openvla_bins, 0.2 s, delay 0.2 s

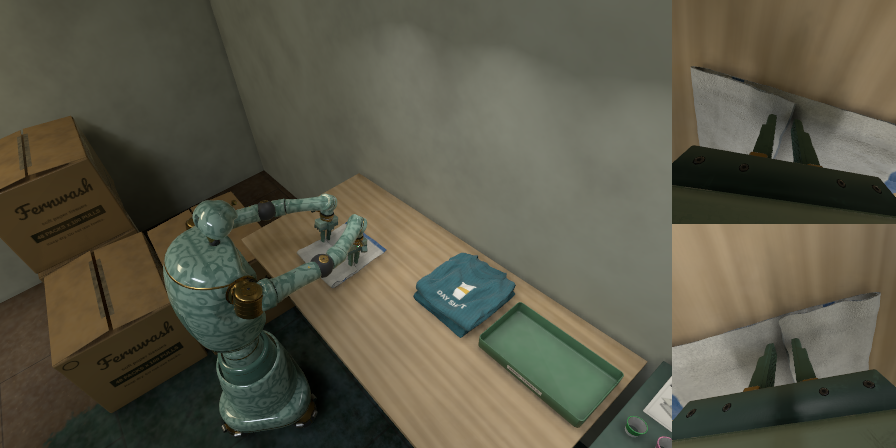R 79 175 1877, -5 83 56, -79 31 -53, 22. L -52 72 2016, -6 83 56, 79 -30 53, 22. Base. Camera 1428, -14 -73 -67

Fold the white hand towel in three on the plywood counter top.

131 118 123 137 135 118 52 130 118 123 137 135 119 51 128 128 128
